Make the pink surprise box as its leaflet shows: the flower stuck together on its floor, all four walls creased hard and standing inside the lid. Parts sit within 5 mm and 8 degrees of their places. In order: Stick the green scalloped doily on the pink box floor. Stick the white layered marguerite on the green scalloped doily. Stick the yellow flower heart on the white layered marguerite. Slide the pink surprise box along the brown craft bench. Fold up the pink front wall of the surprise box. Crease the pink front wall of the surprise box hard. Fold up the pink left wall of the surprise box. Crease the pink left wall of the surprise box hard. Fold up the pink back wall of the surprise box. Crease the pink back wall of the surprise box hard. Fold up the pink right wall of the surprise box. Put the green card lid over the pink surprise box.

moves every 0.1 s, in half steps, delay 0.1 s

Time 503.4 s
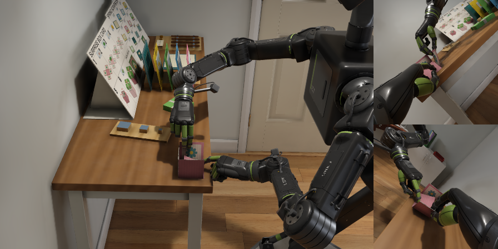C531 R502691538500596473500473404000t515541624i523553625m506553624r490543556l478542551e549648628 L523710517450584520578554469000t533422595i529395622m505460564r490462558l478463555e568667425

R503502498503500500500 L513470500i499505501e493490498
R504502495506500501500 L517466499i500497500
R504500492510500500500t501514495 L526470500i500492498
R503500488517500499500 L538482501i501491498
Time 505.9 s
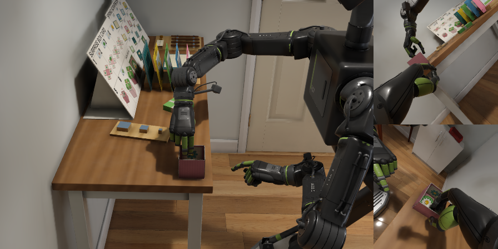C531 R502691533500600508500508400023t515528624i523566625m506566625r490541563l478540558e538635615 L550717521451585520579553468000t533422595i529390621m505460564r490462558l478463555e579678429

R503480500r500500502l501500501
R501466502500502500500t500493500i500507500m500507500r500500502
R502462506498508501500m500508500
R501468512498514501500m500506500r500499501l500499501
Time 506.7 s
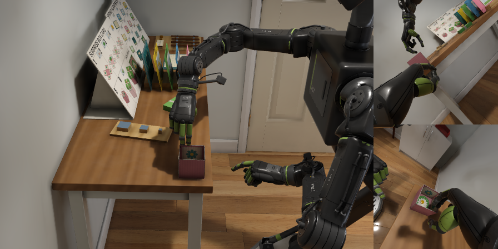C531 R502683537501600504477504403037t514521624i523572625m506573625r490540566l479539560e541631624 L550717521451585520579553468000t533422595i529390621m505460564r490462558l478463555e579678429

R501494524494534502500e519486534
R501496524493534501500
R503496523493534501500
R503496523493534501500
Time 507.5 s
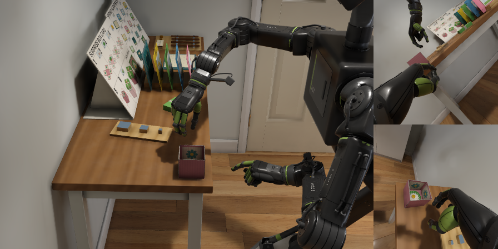C531 R502682547498600495432495427037t515521624i523572625m506573625r490540566l479539560e550630636 L550717521451585520579553468000t533422595i529390621m505460564r490462558l478463555e579678429

R500498533496530501500
R499498541497528500500e524496527
R497502561499524498500
R493504579502518499500
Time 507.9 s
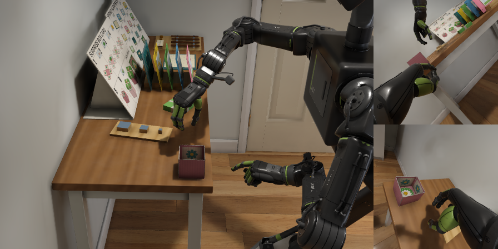C531 R501682559497600493417493445037t515521624i523572625m506573625r490540566l479539560e556630642 L550717521451585520579553468000t533422595i529390621m505460564r490462558l478463555e579678429

R490506589504514499500
R489508590504512499500
R488510588503512498500
R489510587503514498500
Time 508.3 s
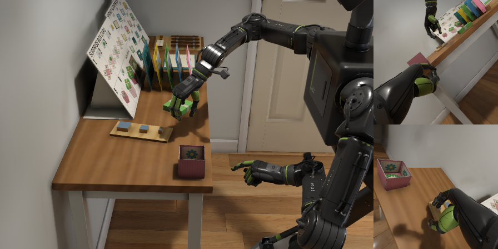C531 R499684576497600495413495452037t515521624i523572625m506573625r490540566l479539560e566630651 L550717521451585520579553468000t533422595i529390621m505460564r490462558l478463555e579678428

R489508587503514498500e540488525
R489508587504514499500
R488508585503514500500
R489508587502514499500
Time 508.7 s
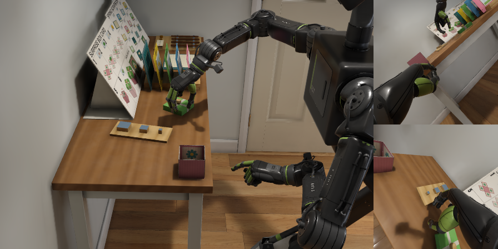C531 R496687597498600497407497462037t515521624i523572625m506573625r490540566l479539560e575628656 L550717521451585520579553468000t533422595i529390621m505460564r490462558l478463555e579678429

R489506587503514498500
R488508585503514498500
R490508584503512498500
R491508580503512498500
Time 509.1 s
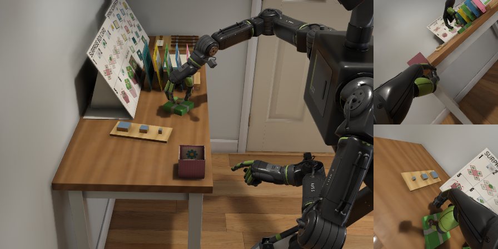C531 R494689614500600499404499470037t515521624i523572625m506573625r490540566l479539560e581628659 L550717521451585520579553468000t533422595i529390621m505460564r490462558l478463555e579678429

R492506562503510500500
R495502542503508500500
R498498520
hold
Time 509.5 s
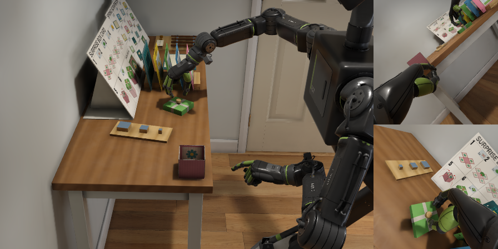C531 R493690624500600500403500476037t515521624i523572625m506573625r490540566l479539560e584628660 L550717521451585520579553468000t533422595i529390621m505460564r490462558l478463555e579678429

hold
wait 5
L500498497
R501496494
L499498496
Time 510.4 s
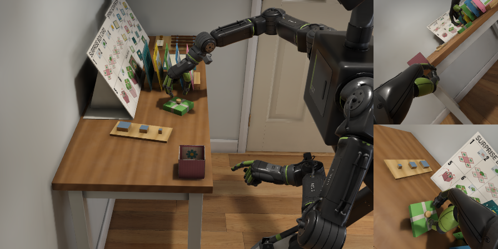C531 R493690624500600500403500476037t515521624i523572625m506573625r490540566l479539560e583628660 L550717521451585520579553468000t533422595i529390621m505460564r490462558l478463555e579678428

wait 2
L502500499
R503500498
R505508496
R509516495
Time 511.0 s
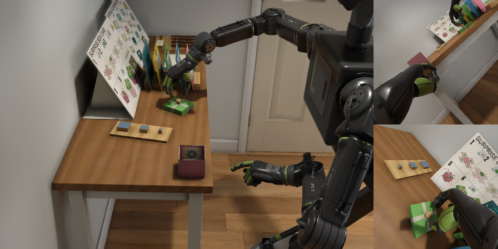C531 R493690624500600500403500476037t515521624i523572625m506573625r490540566l479539560e583628660 L549717520451585520579553468000t533422595i529390621m505460564r490462558l478463555e579678428

R508522494
R506524495
R503522498e493498498
R502518499
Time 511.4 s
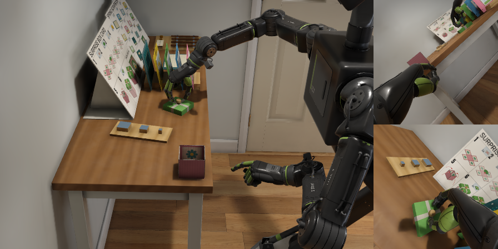C531 R494696623500600500403500476037t515521624i523572625m506573625r490540566l479539560e583628659 L549717520451585519579553468000t533422595i529390621m505460564r490462558l478463555e579678428

hold
R503502498
hold
Rt500504500i500497500m500495500
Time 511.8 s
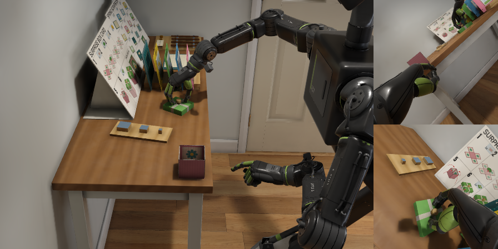C531 R494697623500600500403500476037t515521624i523572625m506573625r490540566l479539560e583628659 L549717521451585520579553468000t533422595i529390621m505460564r490462558l478463555e579678428

hold
Rt500504500i500497500m500495500
Rt500503500i500497500m500495500
Rt500503500i500497500m500495500
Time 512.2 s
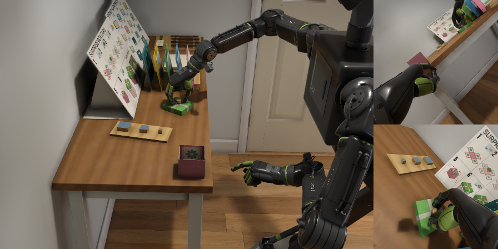C531 R494697623500600500403500476028t515525624i523569625m506567625r490540566l479539560e583628659 L549717521451585520579553468000t533422595i529390621m505460564r490462558l478463555e579678428

Ri500497500m500495500
Rt500503500i500497500m500495500
Rt500503500i500497500m500495500
Rt500503500i500497500m500495500
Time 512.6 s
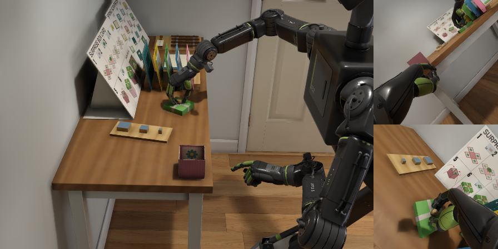C531 R494697623500600500403500476019t515528624i523565625m506561625r490540566l479539560e583628659 L549717521451585520579553468000t533422595i529390621m505460564r490462558l478463555e579678428

Rt500503501i500497501m500495500
Rt500499500i500497500m500500499
Ri500495500m500501499
Ri500494500
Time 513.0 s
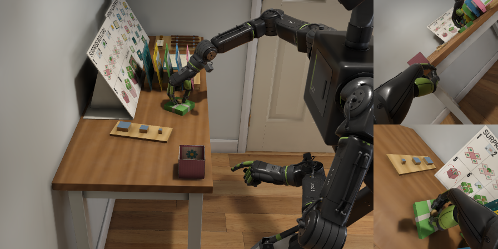C531 R494697623500600500403500476018t515528624i523561625m506560625r490540566l479539560e583628659 L549717520451585520579553468000t533422595i529390621m505460564r490462558l478463555e579678428

hold
Ri500495500
Rt500501500i500497500
Rt501506499i500497499m500498499l500501499
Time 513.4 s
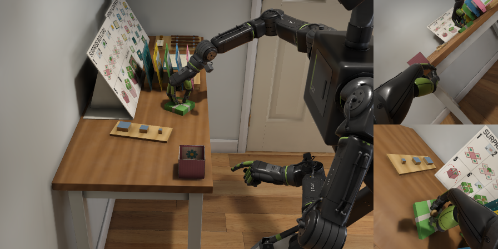C531 R494697623500600500403500476016t515527624i524556626m506560625r490540566l479539560e583628659 L549717520451585520579553468000t533422595i529390621m505460564r490462558l478463555e579678428

Rt501508498m500497499r500500497l501500497
hold
Rt501507498i499496498m500497499r500500497l501500497
Rt500508499i499494498m499496499r500500497l501500497
Rt501509499r500500497
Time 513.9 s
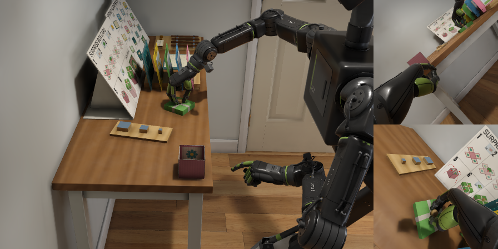C531 R494697623500600500403500476013t515530624i524556625m507559625r490540563l479539556e583628659 L549717520451585520579553468000t533422595i529390621m505460564r490462558l478463555e579678428

Rt501510498r500500497l500500498
Rm500496498r500500497l500500498
Rm500495498l500501498 L502498499
hold
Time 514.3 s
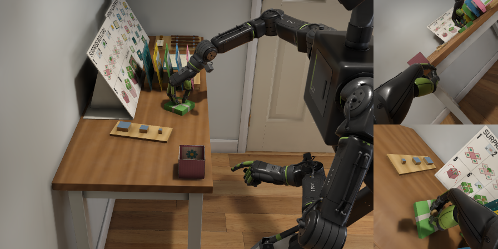C531 R494697623500600500403500476012t515530624i524555625m506559625r491540558l479540553e583628659 L549717521451585520579553468000t533422595i529390621m505460564r490462558l478463555e579678428

Rr499501498l500501499
R500490497
R500476497
R501456492r500502499l500501499
R503434485
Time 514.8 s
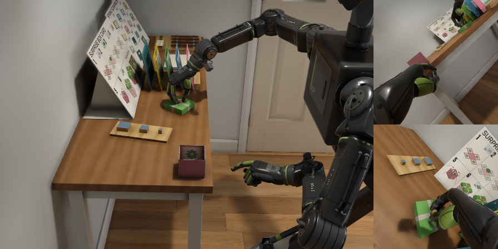C531 R494694623500600500403500476012t515530624i524555625m506559625r490541557l479540552e584627660 L549717521451585520579553468000t533422595i529390621m505460564r490462558l478463555e579678428

R502418470
R503414455
R503430439500496500500
R504454424500490500500
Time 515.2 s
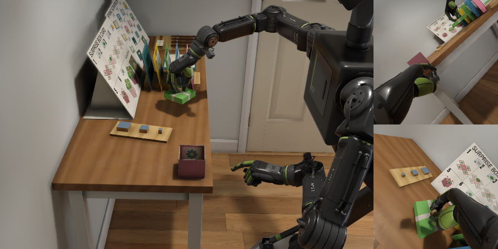C531 R494678616500600500403500476012t515530624i524555625m506559625r490542556l478541551e582624659 L550717521451585520579553468000t533422595i529390621m505460564r490462558l478463555e579678428

R505476415500486500500
R505490412499486498500
R506498409499486498500e456498479
R506500409500486500500e453496476
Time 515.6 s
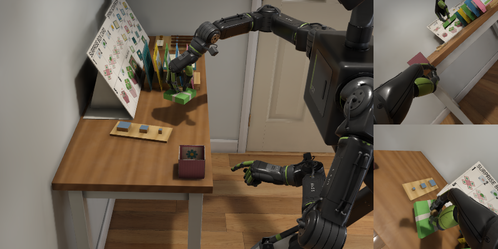C531 R495674595501600500406501465012t515530624i524555625m506559625r490542556l478541551e573624655 L549717520451585519579553468000t533422595i529390621m505460564r490462558l478463555e579678428

R506498409498486501500e454500473
R506498409498488501500e449500467
R507498411500488500500e450504465
R507500411500486500500e447506458
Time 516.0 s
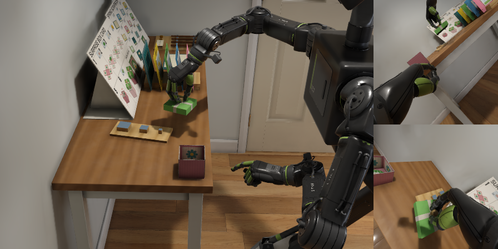C531 R496674579500600500410500457012t515530624i524555625m506559625r490542556l478541551e562624648 L550717521451585520579553468000t533422595i529390621m505460564r490462558l478463555e579678428

R507498411500486500500e448500457
R507500411500488500500
R507498411498488501500
R507498411498488501500
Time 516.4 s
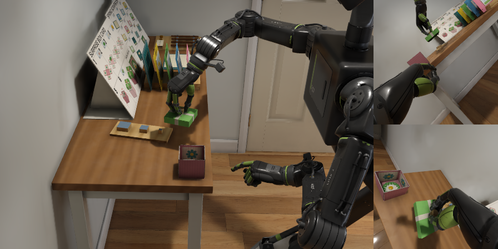C531 R496675558500600500415500448012t515530624i524555625m506559625r490542556l478541551e551625638 L549717520451585520579553468000t533422595i529390621m505460564r490462558l478463555e579678428

R508498410500486500500
R507498411500486500500
R508498413498488501500e461496439
R508500413498488501500
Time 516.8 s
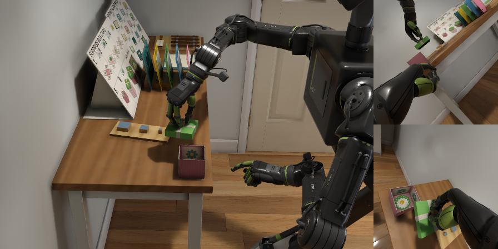C531 R497675538500600500420500440012t515530624i524555625m506559625r490542556l478541551e541625625 L549717520451585520579553468000t533422595i529390621m505460564r490462558l478463555e579678428

R508498413500486500500
R508498413500486500500
R506498414498488501500
R506498417498488501500
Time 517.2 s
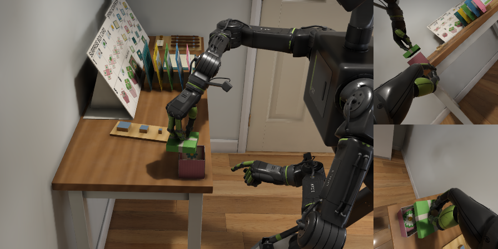C531 R498675520500600500427500432012t515530624i524555625m506559625r490542556l478541551e535626610 L549717520451585520579553468000t533422595i529390621m505460564r490462558l478463555e579678428

R506498429498490501500
R505498448500492500500t500509497r500501499l500501500
R504498469
R503498490498498501500
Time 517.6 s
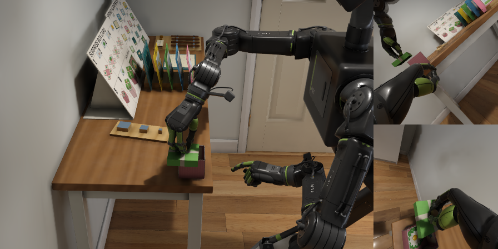C531 R498675507500600501431501428012t515530624i524555625m506559625r490543556l478542551e532627599 L549717520451585520579553468000t533422595i529390621m505460564r490462558l478463555e579678428

hold
hold
hold
R503498500
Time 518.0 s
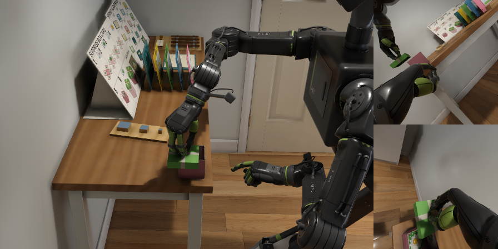C531 R498675507500600500431500428012t515530624i524555625m506559625r490543556l478542551e532627599 L549717520451585520579553468000t533422595i529390621m505460564r490462558l478463555e579678428

hold
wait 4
R502498506
Re501494504
hold
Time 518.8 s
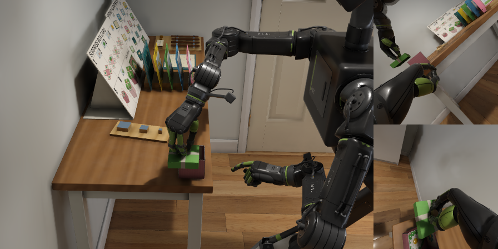C531 R499675508500600500431500428012t515530624i524555625m506559625r490543556l478542551e532627600 L549717520451585520579553468000t533422595i529390621m505460564r490462558l478463555e579678428

hold
hold
R501498512505500496500
R504496522508500491500
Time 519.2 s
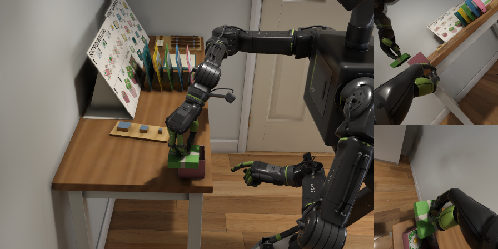C531 R499675509501600501431502428012t515530624i524555625m506559625r490543556l478542551e532626600 L549717520451585520579553468000t533422595i529390621m505460564r490462558l478463555e579678428

R506494531512498486500
R507496538513496485500
R506496541515498483500
R507498538513498485500
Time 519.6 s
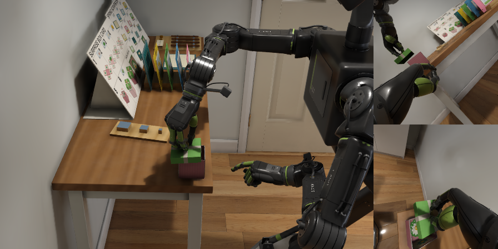C531 R500675516512599511433516427012t515530624i524555625m506559625r490543556l478542551e532624601 L549717520451585520579553468000t533422595i529390621m505460564r490462558l478463555e579678428

R507506528510498490500
R505512519506498495500
R508514514
R511510511502500499500
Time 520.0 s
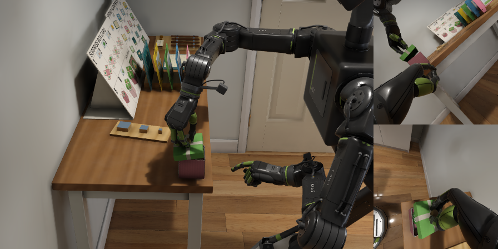C531 R502677521517597516435523427012t515530624i524555625m506559625r490543556l478542551e533624603 L549717520451585520579553468000t533422595i529390621m505460564r490462558l478463555e579678428

R514504512
R513500513498500501500
R513500513495500506500
R511502511490500510500e509500531
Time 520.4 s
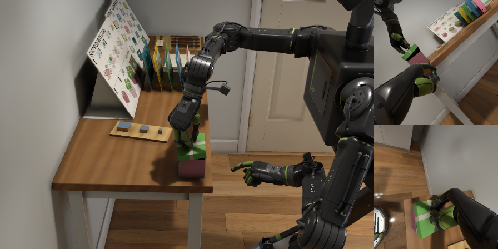C531 R504678523516598515435521427012t515530624i524555625m506559625r490543556l478542551e534625607 L549717520451585520579553468000t533422595i529390621m505460564r490462558l478463555e579678428

R510504510485500514500
R509504508485500514500
R509504508487500513500
R508502507490500510500
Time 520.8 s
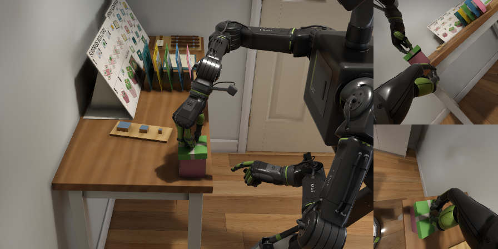C531 R505680525506600505433507426012t515530624i524555625m506559625r490543556l478542551e536627614 L549717520451585520579553468000t533422595i529390621m505460564r490462558l478463555e579678428

R506504505492500509500
R505504504492500509500
R504506502
R501508502
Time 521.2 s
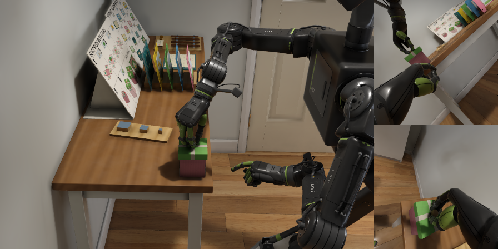C531 R506681525500600500433500426012t515530624i524555625m506559625r490543556l478542551e538630618 L549717520451585520579553468000t533422595i529390621m505460564r490462558l478463555e579678428

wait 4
R503498500
hold
hold
hold
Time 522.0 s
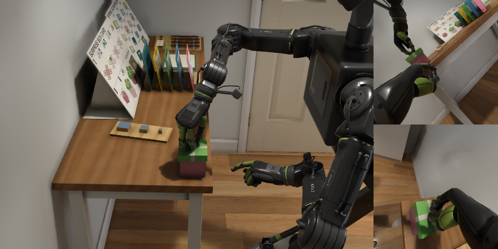C531 R506682525500600500433500426012t515530624i524555625m506559625r490543556l478542551e538630618 L549717520451585520579553468000t533422595i529390621m505460564r490462558l478463555e579678428

R503504500
R502512499
R500514500
R500512500
R501508502
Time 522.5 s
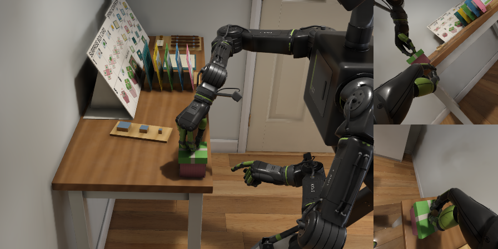C531 R506685525500600500433500426012t515530624i524555625m506559625r490543556l478542551e538632617 L549717520451585520579553468000t533422595i529390621m505460564r490462558l478463555e579678428

hold
Rt500510498i498494498m500494498
Rt500512497m500494497
Rt501513497i498493498m500493497
Rt501514496i498493497
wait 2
Rt500507498i499496499m500497498
R501500502t501500500i500500501m500499500
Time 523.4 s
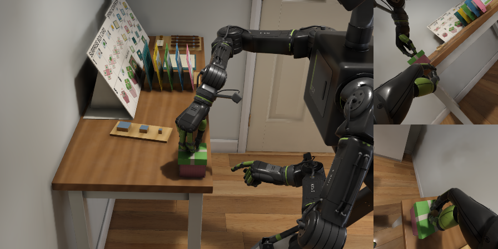C531 R506685525500600500433500425013t515529624i523556626m506559625r490543556l478542551e538632617 L549717520451585520579553468000t533422595i529390621m505460564r490462558l478463555e579678428

R501498502t500498500i500502500m500502500
Rt500496500i500504500m500504500
Rt500490500i501516499m500512500r500499502l500499501
Rt500487500i500519499m500514500r500497503l501498505
Rt500487500i500513500m500510501r500498506l500499503
Rt500490500i500504500m500504500r500499504l501498505
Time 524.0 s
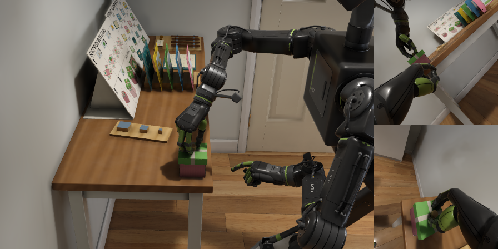C531 R506685525500600500433500426038t515519624i524572625m506572625r490541558l478541554e538632617 L549717520451585520579553468000t533422595i529390621m505460564r490462558l478463555e579678428

Rt501494500l501499504
Rr500500502
Rt501499500r500500502l500500502
Rt500501500r500500502l500500502
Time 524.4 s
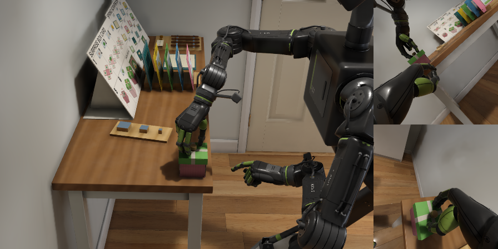C531 R506685525500600500433500426046t515513624i524573625m506573625r490541564l479539559e538632617 L549717520451585520579553468000t533422595i529390621m505460564r490462558l478463555e579678428

Rt500502500r500500502
Rt500503500r500500502
R503488500t500504500r500500502
R503472500
R504456505t500505500
R508446514t500505500
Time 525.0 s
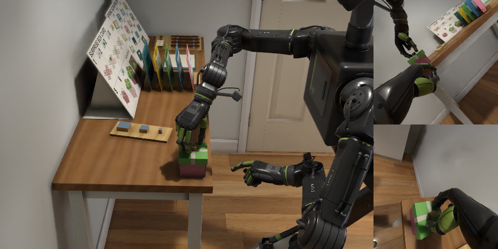C531 R506681525500600500433500426042t515516624i524573625m506573625r490540566l479539560e538629618 L549717520451585520579553468000t533422595i529390621m505460564r490462558l478463555e579678428

R517446535
R529458561e530474558
R537468577e543478575
R539474579e548482572
